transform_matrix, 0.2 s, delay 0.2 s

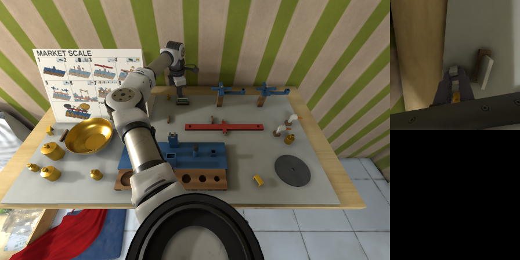R 903 77 35, 0 0 -100, -94 -34 0, 13. Base. Head 0 52. Camera 245 0 587, 61 0 -79, 0 -100 0
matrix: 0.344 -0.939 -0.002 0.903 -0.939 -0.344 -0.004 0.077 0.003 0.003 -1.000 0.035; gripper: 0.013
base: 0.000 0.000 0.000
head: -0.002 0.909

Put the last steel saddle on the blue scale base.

matrix: 0.345 -0.939 -0.002 0.854 -0.939 -0.345 -0.004 0.071 0.003 0.003 -1.000 0.096; gripper: 0.000
head: -0.003 0.909
